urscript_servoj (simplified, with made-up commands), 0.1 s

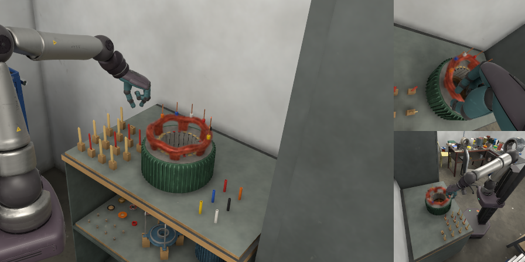R joints -88 15 -58 99 -16 45 50, 475 242 258, -1 -2 -100, 99 -13 0, 4, tips 15 33 124, 16 61 125, 6 44 74, -10 40 66, -21 39 59. Torso joints 638. Base. Camera 18 -918 951, 43 72 -54, 88 -47 7
servoj([-1.5389, 0.2693, -1.0145, 1.7364, -0.2751, 0.7908, 0.8699])
rq_move(244)
set_thumb([0.015, 0.033, 0.124])
set_index([0.016, 0.061, 0.125])
set_middle([0.006, 0.044, 0.074])
set_ring([-0.010, 0.040, 0.066])
set_little([-0.021, 0.039, 0.059])
set_torso([0.638])
set_base([0.000, 0.000, 0.0000])

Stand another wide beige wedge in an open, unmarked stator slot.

servoj([-1.4448, 0.2552, -0.8596, 1.8946, -0.1969, 0.5145, 0.6231])
rq_move(243)
set_middle([0.006, 0.043, 0.074])
